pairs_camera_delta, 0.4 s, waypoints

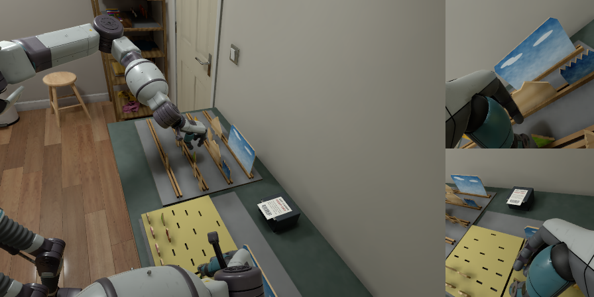R -31 296 675, -63 34 70, 74 -1 67, 19, tips 21 38 153, 30 78 154, 6 78 154. L -127 -17 1244, -10 63 77, -84 36 -40, 9, tips 21 -37 153, 24 -79 155, 9 -54 92. Base. Camera 881, 9 -78 -62

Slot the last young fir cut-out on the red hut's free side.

R: position x=+0 y=+0 z=+0 grip=-1 thumb thumb_x=+0 thumb_y=+0 thumb_z=+1 index index_x=+0 index_y=+0 index_z=+0 middle middle_x=+0 middle_y=+0 middle_z=+1 | L: position x=-5 y=+38 z=+30 rotation rx=+0.2 ry=-1.1 rz=-1.0 grip=+1 thumb thumb_x=+0 thumb_y=+0 thumb_z=+0 middle middle_x=+0 middle_y=+0 middle_z=+0 | base forward=+0 left=+0 turn_left=+0.0
